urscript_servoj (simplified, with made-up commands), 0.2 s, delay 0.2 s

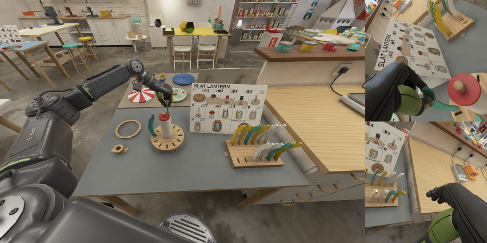R joints -5 102 45 129 93 -93 58, 351 -341 1196, 1 0 -100, 97 -25 1, 96, tips 15 -12 123, 21 106 124, 4 106 125, -13 107 122, -28 104 102. L joints 81 53 -74 79 110 -67 -47, 555 250 1014, 5 -4 -100, -38 92 -5, 0, tips 15 -39 125, 16 -55 125, 6 -46 63, -10 -43 56, -22 -41 51. Torso joints 438. Base. Head 17 46. Camera 100 23 1408, 67 21 -72, 30 -96 0
right: servoj([-0.0887, 1.7791, 0.7888, 2.2441, 1.6160, -1.6271, 1.0161])
right: rq_move(0)
right: set_thumb([0.015, -0.012, 0.123])
right: set_index([0.021, 0.106, 0.124])
right: set_middle([0.004, 0.106, 0.125])
right: set_ring([-0.013, 0.107, 0.122])
right: set_little([-0.028, 0.104, 0.102])
left: servoj([1.4170, 0.9282, -1.2980, 1.3750, 1.9229, -1.1733, -0.8281])
left: rq_move(255)
left: set_thumb([0.015, -0.039, 0.125])
left: set_index([0.016, -0.055, 0.125])
left: set_middle([0.006, -0.046, 0.063])
left: set_ring([-0.010, -0.043, 0.056])
left: set_little([-0.022, -0.041, 0.051])
set_torso([0.438])
set_base([0.000, 0.000, 0.0000])
set_head([0.2998, 0.7988])

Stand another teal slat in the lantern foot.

left: servoj([1.4108, 0.9320, -1.2951, 1.3670, 1.9269, -1.1755, -0.8415])
left: set_thumb([0.018, -0.052, 0.120])
left: set_index([0.018, -0.043, 0.121])
left: set_little([-0.021, -0.041, 0.052])
set_base([0.000, 0.000, -0.0001])
set_head([0.2976, 0.7994])
